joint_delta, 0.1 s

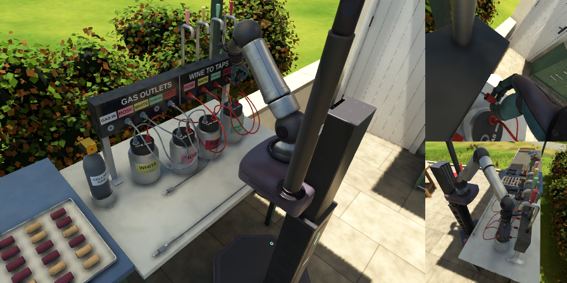R joints 6 48 -34 76 4 42 62, 591 -317 305, 10 16 -98, 4 -99 -16, 9, tips 14 35 124, 23 61 125, 6 58 124, -10 42 56, -22 41 51. Torso joints 770. Base. Camera -287 766 993, 53 -57 -62, -70 -71 5

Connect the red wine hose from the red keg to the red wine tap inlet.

R500503500495500502502491t504525489i498485495m499490495r500500500l500500500 B500500500
